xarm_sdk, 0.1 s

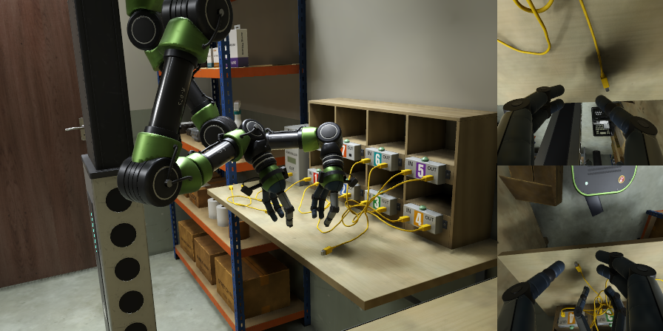R 285 -214 988, 26 0 -96, 0 100 0, 46, tips 0 -31 145, 12 31 147, -12 32 146. L 436 -178 948, -24 6 -97, -18 -98 -2, 46, tips 0 32 145, 12 -31 147, -12 -31 146. Base. Camera -247 -1193 1402, 40 89 -23, 91 -42 -5
right.set_servo_cartesian([284.6, -214.2, 987.6, 179.9, 15.2, 179.9])
right.set_gripper_position(307)
right.move_thumb(0.0, -31.5, 145.0)
right.move_index(11.5, 30.7, 146.8)
right.move_middle(-11.5, 31.6, 146.3)
left.set_servo_cartesian([435.7, -177.7, 947.8, -178.9, 14.0, -10.0])
left.set_gripper_position(308)
left.move_thumb(0.0, 31.5, 145.4)
left.move_index(11.5, -31.3, 146.5)
left.move_middle(-11.5, -31.2, 146.3)
base.move(0.0, 0.0, 0.0)

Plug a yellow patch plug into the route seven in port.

right.set_servo_cartesian([284.6, -213.9, 987.6, 179.9, 15.3, 179.9])
right.set_gripper_position(310)
right.move_thumb(0.0, -31.8, 144.9)
right.move_index(11.5, 31.3, 146.7)
right.move_middle(-11.5, 31.8, 146.3)
left.set_servo_cartesian([426.7, -215.2, 937.7, -179.2, 15.5, 10.7])
left.move_thumb(0.0, 31.4, 145.2)
left.move_index(11.5, -32.1, 146.6)
left.move_middle(-11.5, -31.8, 146.3)
base.move(-0.1, 0.0, 0.0)
